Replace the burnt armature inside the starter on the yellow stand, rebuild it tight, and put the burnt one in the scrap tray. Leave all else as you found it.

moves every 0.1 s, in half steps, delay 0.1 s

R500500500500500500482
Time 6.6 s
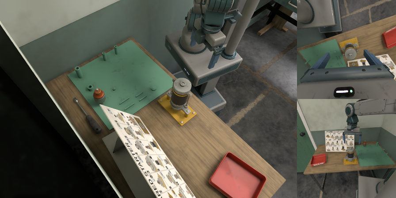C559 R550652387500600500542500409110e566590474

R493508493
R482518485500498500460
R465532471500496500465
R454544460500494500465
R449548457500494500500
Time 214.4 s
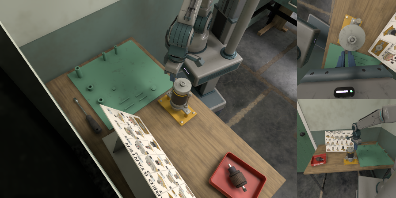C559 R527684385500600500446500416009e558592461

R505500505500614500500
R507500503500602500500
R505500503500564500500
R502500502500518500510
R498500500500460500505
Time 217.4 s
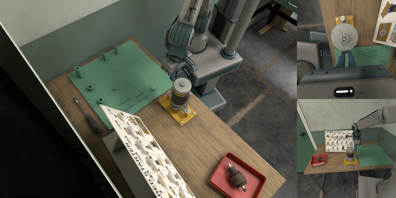C559 R528685386500600500415500447009e559592461

R504500501500564500500
R502500502500518500510
R498500500500460500505
R494500499500410500500
R493500497500388500500
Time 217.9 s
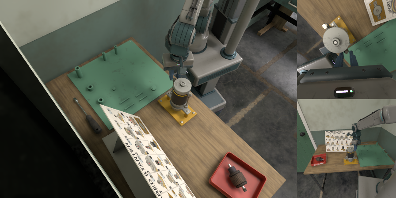C559 R528685386500600500402500481014e560592462

R495500497500386500500
R495498495500386500500
R495498495500400500486
R500500500500482500500
R503500504500568500500
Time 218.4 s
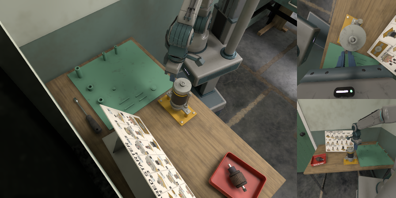C559 R527685385500600500466500406009e558592461

R505500505500608500500
R505500505500616500500
R507500505500614498500
R507500503500606498500
R504500501500566500500
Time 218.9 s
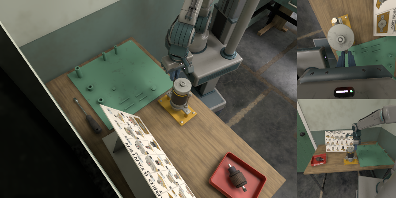C559 R528685386500600500406500467009e559592462

hold
hold
hold
R498500500502452500510
R494500499502404500505
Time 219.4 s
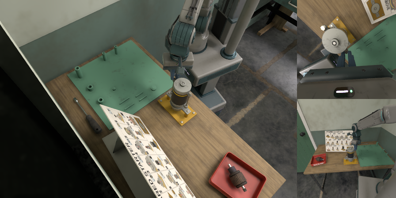C559 R528685386500600500400500495009e560592462

R493500497500388500500
R495500497500386500500
R495500495500386500500
R497500494500400500486
R498500500500482500500
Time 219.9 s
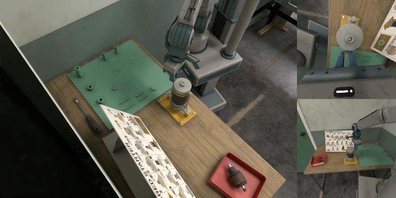C559 R527685385500600500450500413014e558592461

R501500504500568500500
R503500506500608500500
R505500505500616500500
R505500505500612500500
R507500503500600500500
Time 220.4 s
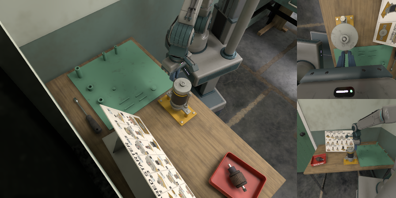C559 R528685386500600500415500447009e559592461

R505500503500564500500
R502500502500520500510
R498500500500460500505
R494500501500410500500
R493500497500388500500
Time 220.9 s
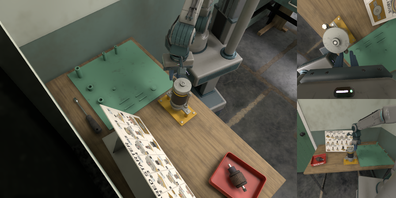C559 R528685386500600500402500481019e559592462

R495500497500384500500
R497500494500384500500
R495500495500402500486
R498500498500482500500
R503500504500568500500
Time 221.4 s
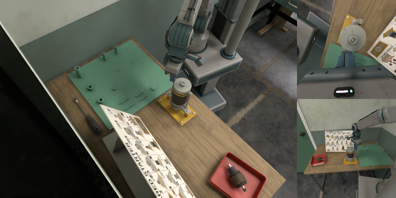C559 R527685385500600500466500406009e558592461

R503500506500608500500
R505500505500614500500
R505500505500612500500
R507500503500602500500
R504500501500566500500
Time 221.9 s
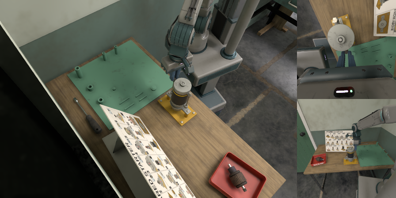C559 R528685386500600500406500466009e559592462

R502500502500518500510
R498500500500458500506
R494500499500410500500
R493500497500390500500
R495500497500386500500
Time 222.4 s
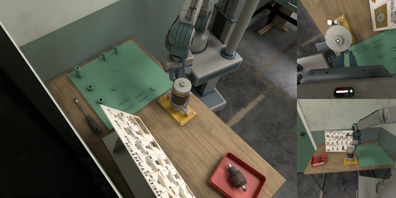C559 R528685386500600500408500461015e559592462

R495498495500386500500
R497498494502400500485
R500500500502482500500
R503500504500568500500
R503500506498608500500
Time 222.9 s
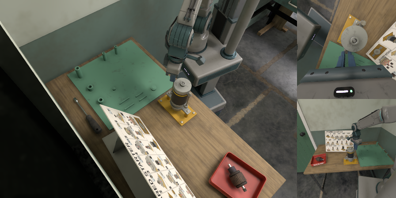C559 R527685385500600500462500408009e558592461

R505500505500616500500
R507500505500614500500
R507500503500606500500
R504500501500566500500
hold
